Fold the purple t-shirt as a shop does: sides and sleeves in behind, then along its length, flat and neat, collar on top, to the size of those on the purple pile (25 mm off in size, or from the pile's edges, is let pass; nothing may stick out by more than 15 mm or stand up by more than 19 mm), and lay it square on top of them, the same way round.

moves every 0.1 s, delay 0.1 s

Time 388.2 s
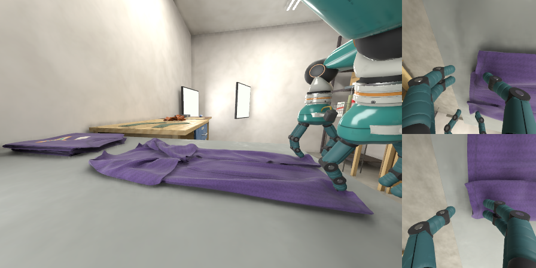C510 R586530351503600500403503525051t500466646i512534647m488533646e618445291 L571529304525595519407519531051t500535646i512467647m488466647e489455266 E472510

R498480501 L498481500
R494482502 L495483502
R490483503 L491484504
R486484504 L486485505
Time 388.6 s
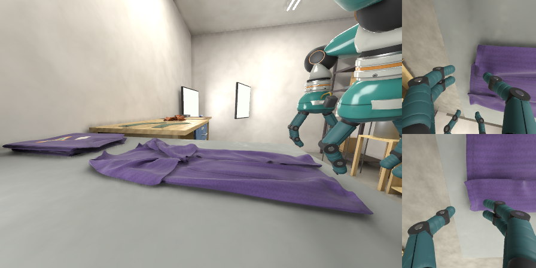C510 R584522352503600499403503525051t500465646i512534647m488534646e618444290 L569521305525595519407519531051t500535646i512467647m488466647e486450266 E472510

R483485505 L484486506
R485490504 L486490505
R491495503 L491494503
R496497501 L496498502
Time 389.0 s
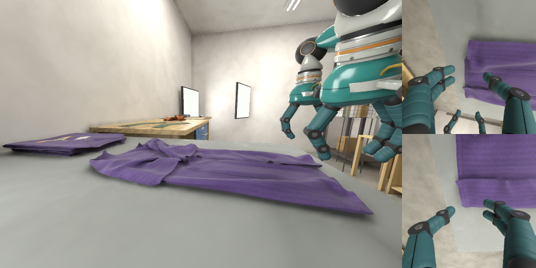C510 R578517353503600499403503525051t500465646i512534647m488534646e617445293 L563517307526595519407519531051t500535646i512467647m488466647e481446268 E472510

hold
hold
hold
B502502500
B506507500
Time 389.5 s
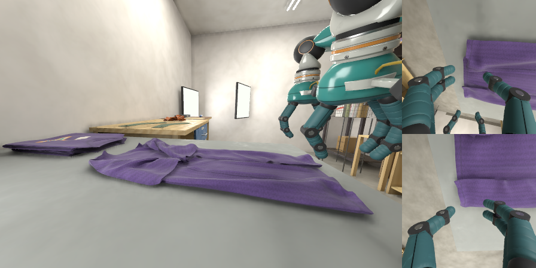C510 R577517353503600499403503525051t500465646i512534647m488534646e617445293 L563517307525595519407519531051t500535646i512467647m488466647e480446268 E472510

B513514500
B519522500
B524527500
L498499500 B527531500
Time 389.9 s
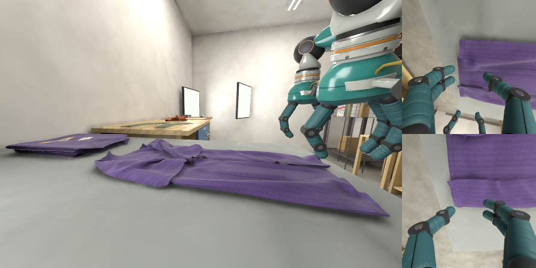C510 R577517353503600499403503525051t500465646i512534647m488534646e615445294 L563517307525595519407518531051t500535646i512466647m488466647e478446269 E472510

B529533500
B529533500
B528531500
B525528500
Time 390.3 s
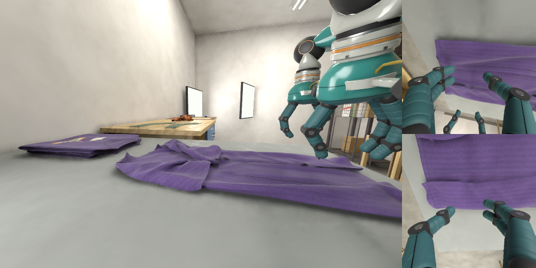C510 R577517353503600499403503525051t500465646i512534647m488534646e615445294 L563517307525595519407519531051t500535646i512466647m488466647e479446269 E472510

B520523500
B514516500
B507508500
R502501500
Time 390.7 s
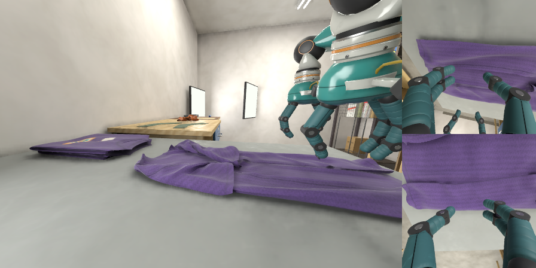C510 R578516353504600499403504525051t500465646i512534647m488534646e618445293 L563517307526595519407519531051t500535646i512466647m488466647e481446268 E472510

hold
hold
hold
hold
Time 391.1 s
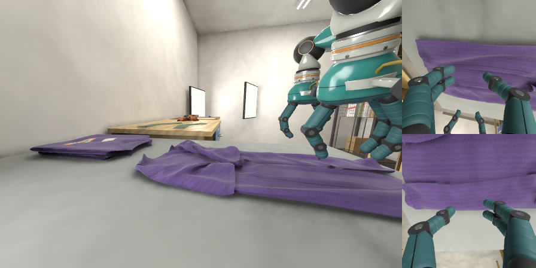C510 R577517353503600499403503525051t500465646i512534647m488534646e617445293 L563517307525595519407519531051t500535646i512466647m488466647e480446268 E472510

hold
hold
R498500501 L498500501
R495499502 L494500502
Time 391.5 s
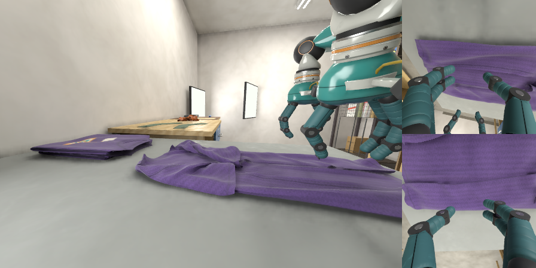C510 R577517353503600499403503525051t500465646i512534647m488534646e617445294 L563517307525595519407519531051t500535646i512466647m488466647e480446268 E472510

R490499504 L488499503500500501500
R485498506501500501500 L483498505
R479498507 L477498507499499502500
R475498509 L472498509499499502500
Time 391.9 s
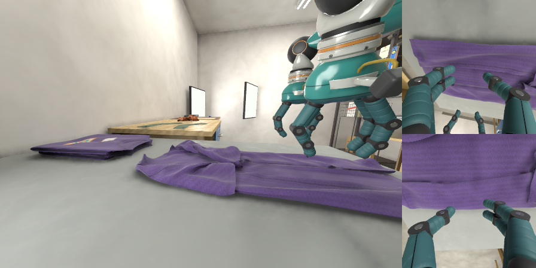C510 R572516355502600500403502525051t500465646i512534647m488534646e616447296 L557516309524595519406518531051t500535646i512466647m488466647e477445269 E472510

R469497512501499501500 L466498510499499502500
R465497513 L462497511499499502500
R463496514501500502500 L459497512499499503500
R462496514501500502500 L458497512499499503500
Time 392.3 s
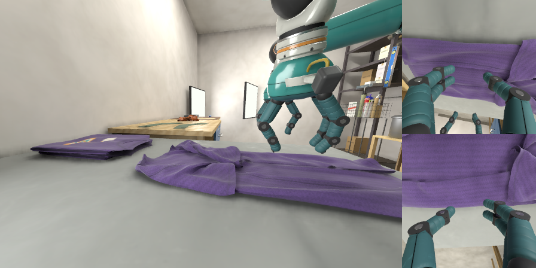C510 R559515360501600501403501525051t500465646i512534647m488534646e611452305 L542515313521596518405515529051t500535646i512466647m488466647e466442272 E472510

R463496514 L459496512499499503500
R463497514501499501500 L458496512499499503500
R462497514502499501500 L458497513499499503500
R462496514502500501500 L459497512499499503500
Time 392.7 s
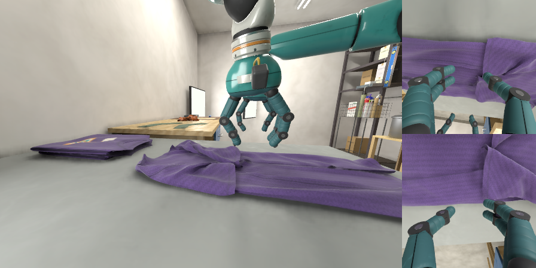C510 R541513367499600502403498524051t500465646i512534647m488534646e598460318 L522513319516597518404511527051t500535646i512466647m488466647e449439272 E472510

R463496514501500502500e472506519 L459497512499499504500
R463497514501499502500 L459497512499499504500
R464496513 L459497512499499503500
R463496513502500501500 L459496512499499503500
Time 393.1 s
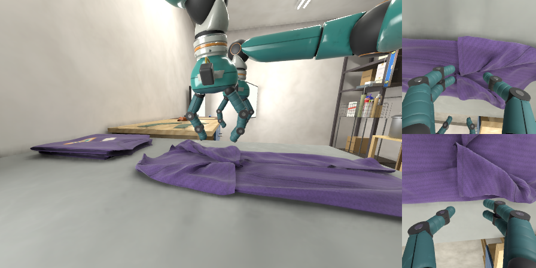C510 R525511373497600503403496523051t500465646i512534647m488534646e585462326 L504512324512598516404507526051t500535646i512466647m488466647e438438271 E472510

R463496514502500502500 L459497512499499503500
R463497514 L459497513499499503500
R463496514501499501500 L459497513499499503500
R463497514502499501500 L459497512499498503500
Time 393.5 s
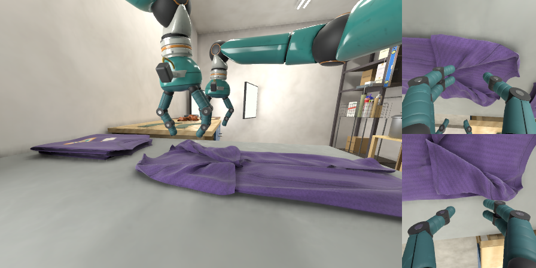C510 R511510378495600505403494523051t500465646i512534647m488534646e574464330 L488511328508599515403504524051t500535646i512466647m488466647e431439270 E472510

R467497512 L463497511499499503500
R472497510501500501500 L469497509499499502500
R478498509501500502500 L476498507
R483499507 L481498506500499502500
